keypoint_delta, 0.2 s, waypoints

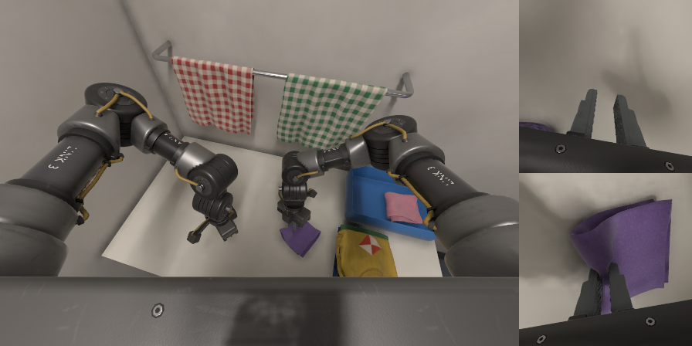R 128 721 242, 10 97 -24, 71 -23 -66, 11. L -111 626 199, 0 100 0, -57 0 82, 23. Base. Head 0 56. Camera 757, 0 83 56, 100 0 0

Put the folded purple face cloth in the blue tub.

R499470501505499495499501501 L500500499501500500501500500 B500500500 E497500
